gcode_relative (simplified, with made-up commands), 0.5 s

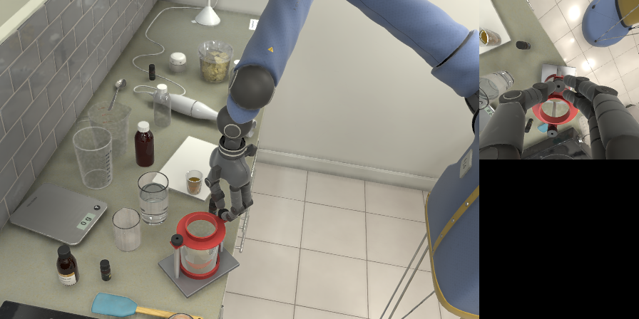R 674 18 1091, 1 0 -100, -81 59 0, 13, tips 0 -18 177, 15 16 178, -15 18 178. Base. Camera 559 892 2022, 8 -75 -66, -98 -18 8

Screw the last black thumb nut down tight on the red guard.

G91 G1 X-0.2 Y1.9 Z0.5 A0.0 B0.0 C52.8 S12.7
M100 (middle) 0.0 -1.3 -0.2
